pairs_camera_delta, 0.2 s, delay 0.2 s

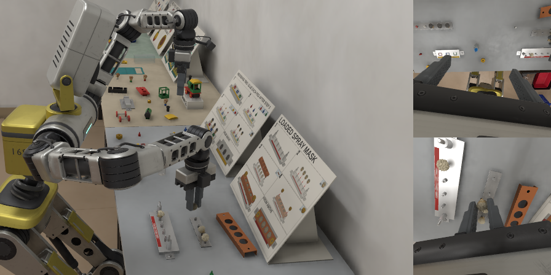R -37 191 1459, -7 91 41, 74 -23 63, 20. L -80 -167 1624, -8 91 41, -2 41 -91, 110. Base. Camera 864, 7 -91 -41

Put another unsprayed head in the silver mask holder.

R: position x=-63 y=-1 z=-12 rotation rx=+3.3 ry=-42.6 rz=-19.1 grip=-4 | L: position x=+0 y=+0 z=+0
